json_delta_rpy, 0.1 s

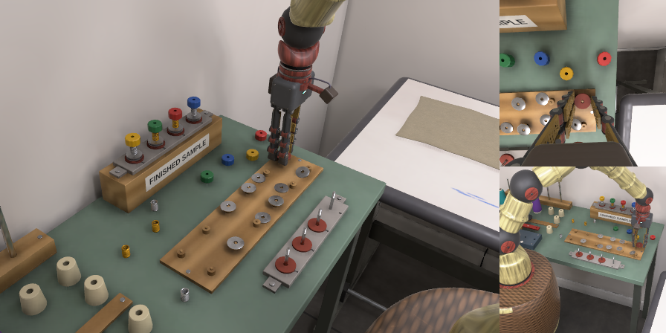R 528 -410 36, 0 0 -100, 3 -100 0, 34. Camera 147 349 623, 42 -68 -60, -82 -57 7

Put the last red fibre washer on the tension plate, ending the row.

{"arm": {"position": {"x": 0.1, "y": -0.1, "z": 3.0}, "grip": 0.21}}
